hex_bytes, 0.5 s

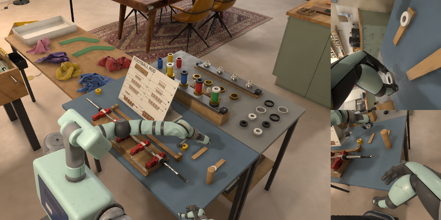R 76 977 563, -72 52 45, 68 42 60, 39, tips 13 13 104, 20 65 105, 6 65 105. L 205 1029 986, 22 78 58, -93 0 36, 15, tips 13 -19 105, 13 -56 105, 5 -38 53. Base. Camera 1089, 0 64 77, 100 0 0

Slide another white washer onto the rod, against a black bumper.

80080080080080080085280080080080080080080080080067A7FB618800800800FF9800800800800800800800800800800800800
